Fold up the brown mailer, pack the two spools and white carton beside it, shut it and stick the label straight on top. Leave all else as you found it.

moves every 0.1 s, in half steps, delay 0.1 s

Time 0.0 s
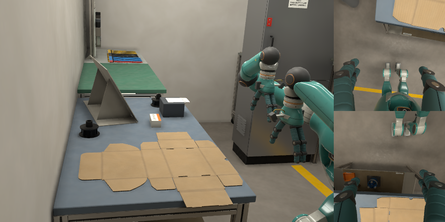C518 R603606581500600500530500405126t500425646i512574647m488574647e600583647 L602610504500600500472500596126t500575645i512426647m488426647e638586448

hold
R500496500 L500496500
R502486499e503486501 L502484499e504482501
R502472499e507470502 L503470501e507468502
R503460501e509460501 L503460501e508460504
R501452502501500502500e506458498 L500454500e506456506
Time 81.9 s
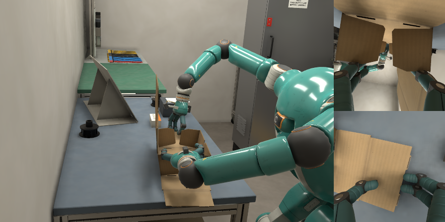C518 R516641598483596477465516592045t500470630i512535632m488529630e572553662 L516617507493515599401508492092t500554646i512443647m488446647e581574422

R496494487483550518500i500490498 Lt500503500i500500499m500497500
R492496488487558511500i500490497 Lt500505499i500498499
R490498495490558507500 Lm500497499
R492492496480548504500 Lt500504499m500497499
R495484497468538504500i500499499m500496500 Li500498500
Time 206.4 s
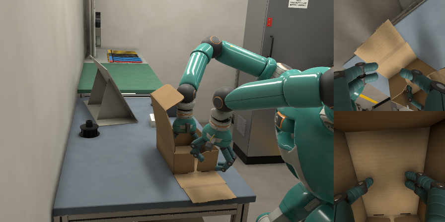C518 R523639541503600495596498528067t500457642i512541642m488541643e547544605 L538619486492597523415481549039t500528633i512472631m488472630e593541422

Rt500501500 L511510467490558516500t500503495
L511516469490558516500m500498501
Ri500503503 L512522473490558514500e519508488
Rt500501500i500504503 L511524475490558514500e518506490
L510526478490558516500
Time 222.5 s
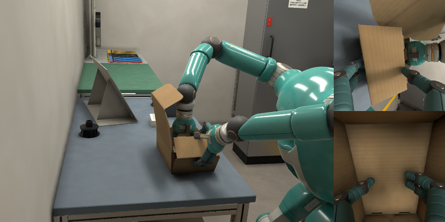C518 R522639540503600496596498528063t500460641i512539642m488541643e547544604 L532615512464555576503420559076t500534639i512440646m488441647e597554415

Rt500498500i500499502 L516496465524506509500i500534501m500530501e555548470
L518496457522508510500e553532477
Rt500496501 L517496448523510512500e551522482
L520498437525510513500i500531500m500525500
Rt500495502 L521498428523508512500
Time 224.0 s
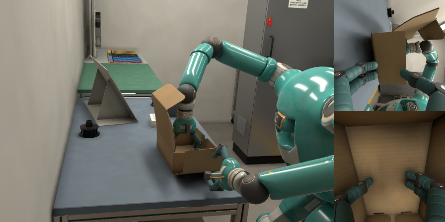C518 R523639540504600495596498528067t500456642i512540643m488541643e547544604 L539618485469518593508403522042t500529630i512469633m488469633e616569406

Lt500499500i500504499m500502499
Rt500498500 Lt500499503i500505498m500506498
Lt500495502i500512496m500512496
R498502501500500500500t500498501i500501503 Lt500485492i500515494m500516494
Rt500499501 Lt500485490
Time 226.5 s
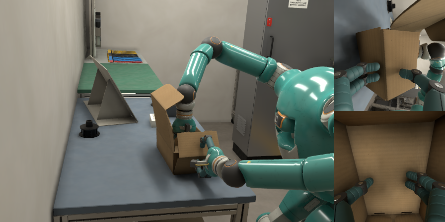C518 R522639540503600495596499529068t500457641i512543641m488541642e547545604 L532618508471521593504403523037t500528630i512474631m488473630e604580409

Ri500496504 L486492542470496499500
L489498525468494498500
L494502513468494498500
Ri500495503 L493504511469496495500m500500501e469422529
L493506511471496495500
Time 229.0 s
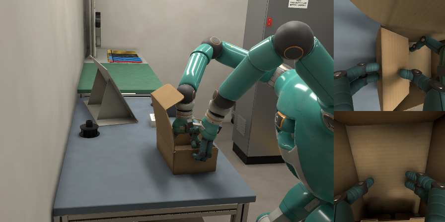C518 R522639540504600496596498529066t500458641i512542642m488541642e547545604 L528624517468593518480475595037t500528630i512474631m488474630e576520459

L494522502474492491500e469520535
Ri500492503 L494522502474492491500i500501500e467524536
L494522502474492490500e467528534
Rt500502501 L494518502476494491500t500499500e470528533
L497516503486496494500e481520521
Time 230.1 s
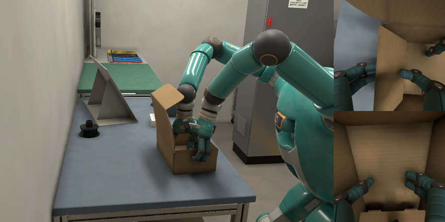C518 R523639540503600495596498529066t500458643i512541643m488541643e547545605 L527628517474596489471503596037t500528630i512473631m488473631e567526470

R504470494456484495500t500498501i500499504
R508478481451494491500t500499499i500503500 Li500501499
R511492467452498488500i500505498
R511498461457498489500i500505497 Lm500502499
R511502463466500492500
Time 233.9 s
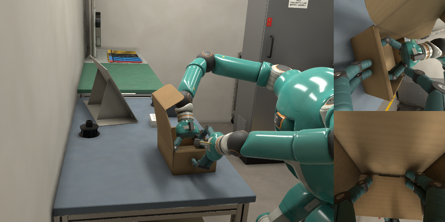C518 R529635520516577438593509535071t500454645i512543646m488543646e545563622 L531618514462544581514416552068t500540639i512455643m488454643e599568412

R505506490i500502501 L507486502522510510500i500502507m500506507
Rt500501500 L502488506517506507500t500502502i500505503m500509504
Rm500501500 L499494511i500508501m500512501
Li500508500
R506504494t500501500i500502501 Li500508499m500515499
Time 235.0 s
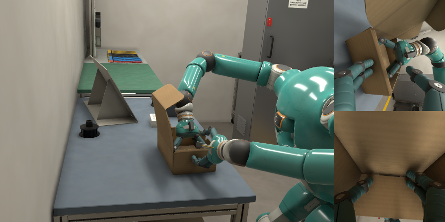C518 R529635519516577438593508535072t500455645i512544646m488544646e545562621 L533615512462532587521411541071t500545645i512457647m488456647e605579409

R505506490t500500501
R506504486m500499500 L499494515i500504499
R507502483 Li500502500
R507500483m500498500 Lm500509500
R507500483i500499500 L499496517i500501501
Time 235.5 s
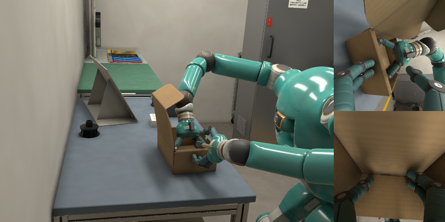C518 R529634518517577438593508535071t500456645i512545646m488545646e545562620 L533615512463532587521411541068t500545645i512460645m488459644e605579409

R508498481t500499500 L497498518i500500501m500508501
R508498479m500497500 L497500518i500499501
R508498479t500499500 L498502520i500498502m500507502
R508496481t500499500 Li500497502m500506502
hold
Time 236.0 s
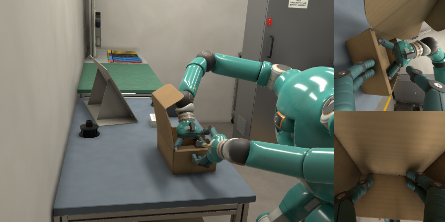C518 R529634517516577439593508535071t500456645i512544646m488544646e544562619 L532615512462532587522412542068t500545645i512460646m488459645e605579409

Rt500499500 Li500497501m500505502
R507496483 Li500498500m500504502
Rm500497501 Li500498500m500503503
Li500498500
Li500499500m500502503
R507498483492498501500t500499500
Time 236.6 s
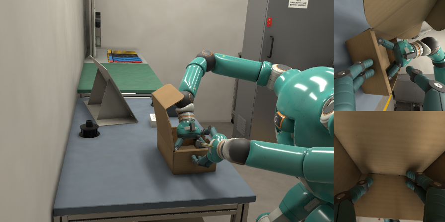C518 R530635517516577439593508535071t500455645i512543646m488544646e544562619 L532615512463532587521412542070t500545645i512456647m488459646e605578409

R507504483487498498500 Li500501500
R508506485482498497500 Lm500502502
R508510487480500496500t500499500
R506514487480500496500m500498500
R506518487482500497500i500501502
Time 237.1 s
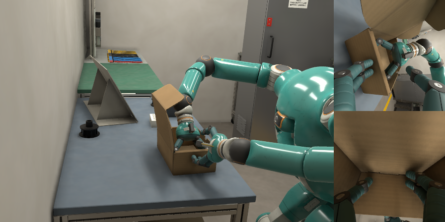C518 R530635517519570431594509534071t500455645i512543645m488543646e545568623 L533615512463533587521412542071t500545645i512456647m488457646e605578409

R506520486487500500500 L499500515
Ri500502503 L501500510t500498498i500501498m500504500
Rm500499500 L502500506503502497500t500495493i500505493m500506494
L503498501497498490500m500507492
Ri500503503 L501492504491496486500t500495493i500504493m500506493
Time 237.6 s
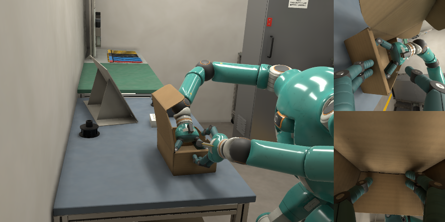C518 R530635517521565427594509534071t500455645i512542645m488543646e545573625 L533614512463533587521412543068t500543643i512458645m488456646e605578409

L499486504486494483500t500496494i500504493m500505493
R503520497t500501500i500504502 L500482506482494483500t500497496i500504493m500505493
L501482508477494482500t500498497i500504493m500505493e480446515
Ri500505502m500500501 L497486511476494483500t500493495i500504496m500504495
Rm500501500 L496490514475492481500t500493495i500505497m500504497
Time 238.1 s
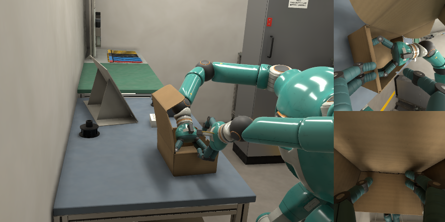C518 R530635516521564426594509534070t500455645i512542646m488543646e545573625 L534611514465553577505419558051t500536634i512467632m488467633e601562412

Ri500506502 L496492514473492481500t500492497i500505499m500504499
L497496511471492482500t500495499m500504499
L499502511471494482500t500495500i500505500m500505500
L499504511473494481500t500495500i500505500m500505500
Ri500507501 L501506508473494481500i500505500m500505500
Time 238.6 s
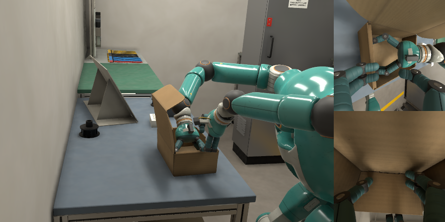C518 R530635516521564426594509534071t500455645i512542646m488543646e545573625 L534610517471577557488438577036t500526629i512473631m488473631e590555419

L502508508471496482500t500498500i500505500m500505500
L504508507472498484500t500499500i500505500m500505500
L502508506472498486500t500498500i500505500m500505500e458474547
Ri500507501 L502508506472496486500t500492500i500505500m500505500
L502508506472498484500t500496500i500505500m500505500
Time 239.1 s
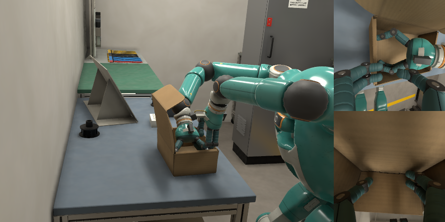C518 R530635516520564426594509534071t500455645i512543646m488544646e545573625 L535612518482592534478463590025t500522630i512480631m488480631e578550430

Ri500508501 L504508505471498482500t500491500i500505500m500505500
L503508503470498484500t500498500i500505500m500505500
L503508501470500486500t500498500i500505500m500505500
L501508497473500488500t500498500i500505500m500505500
Rm500500501 L501510496477500488500t500497500i500505500m500505500
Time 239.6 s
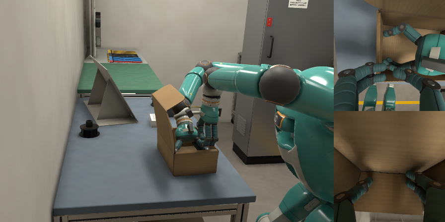C518 R530635516520564426594509534071t500455645i512543646m488544646e545574625 L536614519496600507473492596011t500515630i512487631m488487631e568545445

L502510493482500489500t500496500i500505500m500505500
Ri500508501 L501506491485500492500t500496499i500505500m500505500
L500504494488500495500t500496500i500505500m500505500
Ri500509501 L501504496t500496500m500504500
Lt500496500
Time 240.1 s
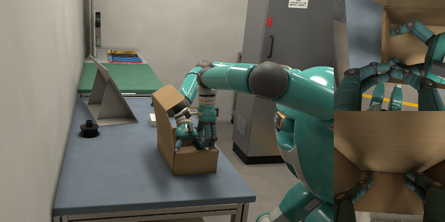C518 R530635516520564426594509534071t500455645i512543646m488544646e545574625 L537616517503600492473509596000t500510630i512494631m488494631e563545453

L499502498500500500500t500500499
Lt500496497i500505498m500505498
Lt500490493i500509495m500509495
Rm500499500 L500506494t500485489i500513491m500513491
L503512489t500488492i500509494m500509494
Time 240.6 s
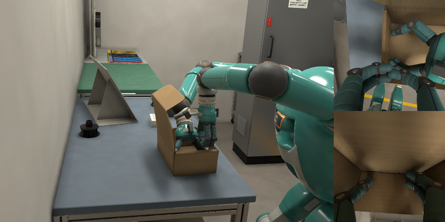C518 R530635516520564426594509534071t500455645i512543646m488544646e545574625 L537616517503600492473509596000t500505628i512499629m488499629e563545453

L503516489t500496498i500503498m500503498
L500516494t500500501i500499500m500499500
L499516498t500502501i500498501m500498501
L499518498t500503501i500498501m500498501
Ri500510501 L499524498t500502501e498504501
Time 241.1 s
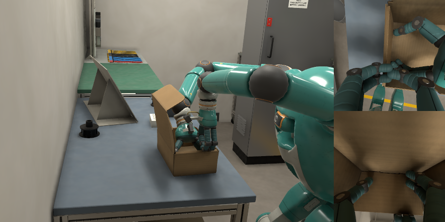C518 R530635516520564426594510534071t500455645i512543646m488544646e545574625 L538620515503600492472509596000t500505628i512498629m488498629e563546452

L499528498
Ri500510502 L501530497m500498502
L501532496
Ri500511502 L501534496i500498503
Lt500501501
hold
Ri500512501
L501528497
L499520498
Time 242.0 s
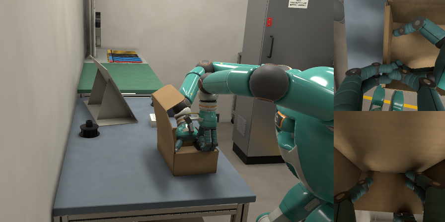C518 R530635516520564426594510534071t500455645i512543646m488543646e545574625 L538620515502600491472509596000t500506627i512498626m488498626e563546452

Ri500512501 L499512498
Ri500512501 L501502496
L501492496
Ri500512501 L499482498
Rm500501500 L497482499
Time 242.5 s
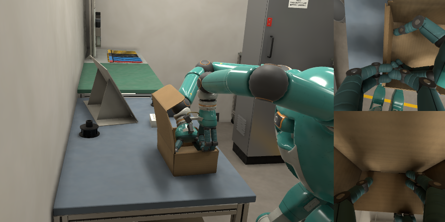C518 R529635516520564426594509534071t500455645i512543646m488543646e545573625 L538620515503600491472509596000t500506627i512498629m488497629e563546452

hold
hold
Lt500499500
L500510500m500501500
L500520500i500501500
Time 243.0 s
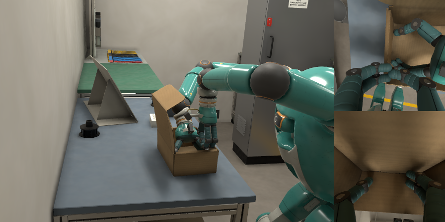C518 R529634516520564426594510534072t500455645i512544646m488544646e545573625 L537617515503600492472509596000t500506628i512496630m488496630e564545452

L499524498
L499522498
Rm500500499 L499524498
L499530498
L499532498
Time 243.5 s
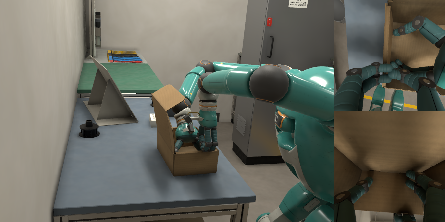C518 R530634515520564426594510534071t500455645i512544646m488544646e545573625 L538620515502600492472509596000t500506628i512498628m488498628e563546452

L499534498
Rm500500501 L499536498
Ri500512500
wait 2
R505516496 L499532498
R505512496 L499528498
R506506494 L499524498
R505502490 L500522500
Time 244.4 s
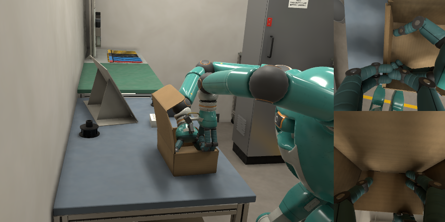C518 R530634515520564426594510534071t500455645i512544646m488544646e545573625 L538620515502600491472509596000t500506627i512498627m488498627e563547452

R506500487 L498520501
R508498485
R507498483i500506500 L500520500
R505500484t500504500i500497500m500497500
Rt500511499i500488500m500492499
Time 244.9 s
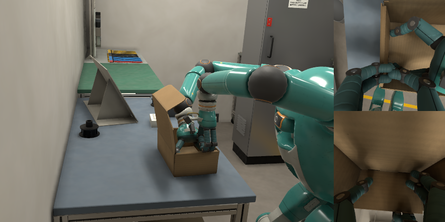C518 R531634514520565426593511534076t500455645i512554646m488544646e545572624 L537621516502600491472509596000t500506628i512498628m488498628e563547452

Rt500518498i500481500m500486499
Rt500519497i500482499m500484498
Rt500491501i500499500m500502501
hold
Rm500508501
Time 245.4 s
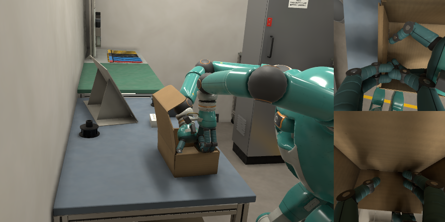C518 R531634513520564426593511534054t500467644i512538646m488539645e544572623 L537621516503600491472509596000t500506628i512497628m488497629e563547453

Rm500507501
Rm500507501
Rm500507501
R504506494m500508501
R504512494
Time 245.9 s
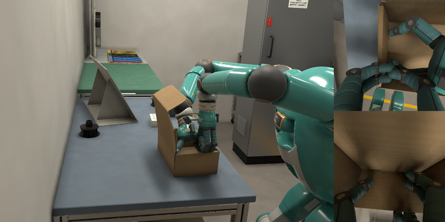C518 R530634513519564426593511534069t500456645i512543646m488541646e544572623 L537621516503600491472509596000t500506628i512498628m488497629e563547453

R504518494m500508501
R504520492i500501500m500507500
R504524494 L501514496
R504526494t500499500 L502514493
R504526494 L503512491
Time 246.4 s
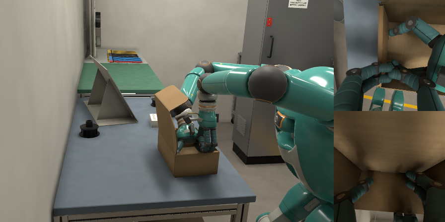C518 R530635513520564425594510534071t500456645i512543646m488544646e544574623 L537621516503600491473509596000t500506628i512498628m488498629e563547453

L505512488
Rm500506501 L504512486t500499500
L504512486
L503516489e503500495
L503520489
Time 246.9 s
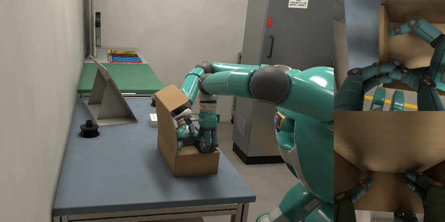C518 R531635513521564426594509534072t500455645i512543645m488545646e544574623 L538621514502600492473509596000t500507628i512500628m488500628e564547451

Ri500502502m500504501 L503524491
L503528491
L503530491t500499500
Rm500504501 L503532489
Ri500503502 Li500497503m500497503
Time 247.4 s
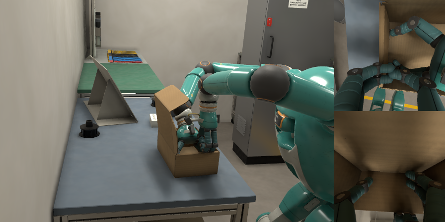C518 R531635513521564426594509534071t500455645i512542646m488545646e544574623 L538621514502600491473509596000t500507628i512500627m488500627e564546451

Rm500503500 Lm500497503
hold
Ri500504502
hold
L503526491i500496503
Ri500505502m500502500 L502518493t500499501m500496503
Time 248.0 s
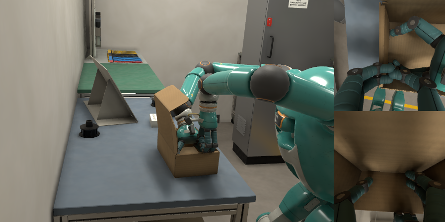C518 R531635513521564426594509534072t500455645i512542646m488545646e544574623 L538621514502600491473509596000t500507628i512500627m488500627e564546451

L501510496
L501502496
Ri500505502m500501500 L501494496
L500488494
Rm500500501 L499486492
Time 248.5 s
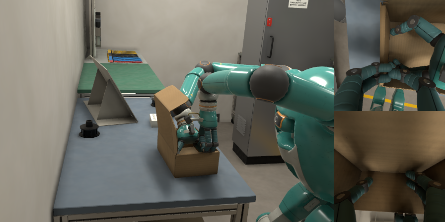C518 R531635513521564426594509534072t500455645i512543646m488546646e544574622 L538620514503600491473509596000t500507629i512497630m488497630e564546452

Ri500505502 L499490492m500501500
Rm500499501
Rm500499500 L499500496i500501500
hold
Ri500506502m500498500
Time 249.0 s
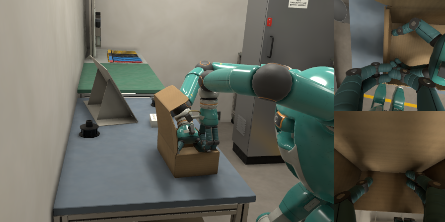C518 R531635513521564426594509534072t500455645i512543646m488545646e544574623 L538618513503600492472509596000t500507629i512497630m488497630e565545450

Lt500499499
Ri500506501 L499506496
Rm500497500 L501510491
L501514491
L500518494t500499500
Ri500507502m500496500 L499520498
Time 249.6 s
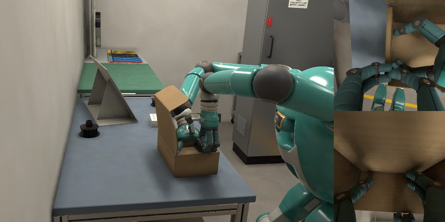C518 R531635513521564426594509534072t500455645i512543646m488545646e544574622 L539620512503600492472509596000t500506629i512497629m488497629e565546449

L499524498
L499530498
Ri500508501 L499532498t500496498i500502501m500502501
Ri500509501m500496500 L499536498t500490494i500507498m500507498
L499536498t500485490i500511495m500511495
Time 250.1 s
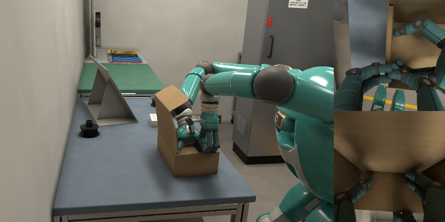C518 R531635513521564426594509534071t500455645i512542646m488544646e544574623 L539621512502600492472508596000t500506627i512498627m488498627e565547449

L499536498t500486491i500512496m500512496
Ri500510501
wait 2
Ri500511501 L499522496
Rm500496501 L499510496t500488492
Ri500511501 L499494496t500493495i500503499m500504499e503492501
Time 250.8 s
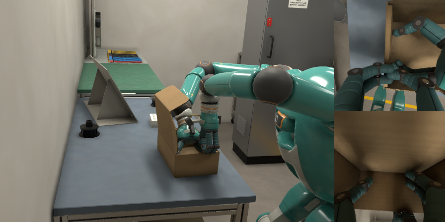C518 R531635513521564426594509534071t500455645i512542646m488544646e544574623 L539621512502600492473508596000t500504627i512501626m488500626e565547449

Ri500511501 L499476492502500499500t500500499i500496502m500496502e511482494
Ri500511501 L499456471512496505500t500513502i500484503m500484503
Rm500494500 L499444446525494511500t500522502i500474503m500474503
L498444429530492514500t500526504i500469506m500469506
L495450424530492514500t500524508i500473509m500475508
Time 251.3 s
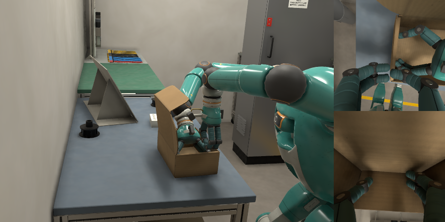C518 R531635513521564426594509534072t500455645i512543646m488545646e544574623 L538612506499600501470499595008t500514629i512489630m488489630e573544439

Rm500493500 L490460421529492512500t500516508m500484507
L486468418531492511500t500509505m500491505
L483478415531492513500
Ri500512501 L475484416530492514500
Rm500492500 L459490423530492514500
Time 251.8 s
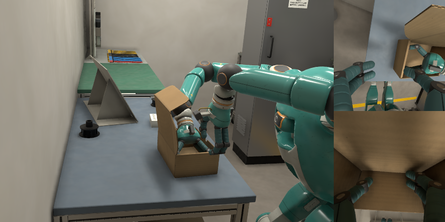C518 R531635513521564426594509534072t500455645i512543646m488545646e544574623 L535601485485595529465467588059t500538637i512462639m488462639e598548416

L443494434529492512500
L428498454529492512500t500501500e505506496
L420502473530492514500
L415504489530492514500
L416508501530492514500
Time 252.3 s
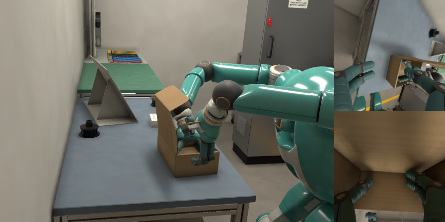C518 R531635513521564426594509534072t500455645i512543646m488545646e544574623 L519599471472580553465440572060t500539638i512462639m488462639e605552412

Rm500491501 L424508524530492516500
L437508547528492514500
L459508568517494507500
Ri500513501m500491500 L475506579
L483504585
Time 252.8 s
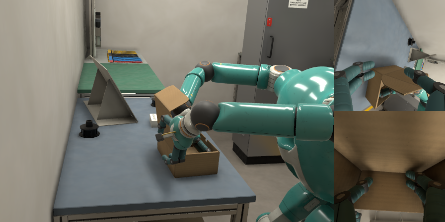C518 R531635513521564426594509534072t500455645i512543646m488544646e544574623 L501600481460562568468421553060t500539638i512462639m488462639e594557416

L488506581t500502503i500497504m500497504e464486526
Rm500491500 L499502551495500497500t500501504
L510498518487500494500t500503504i500497505m500497505
L515496501484498490500t500503505i500497505m500497505
Ri500514501 L515496501484500490500
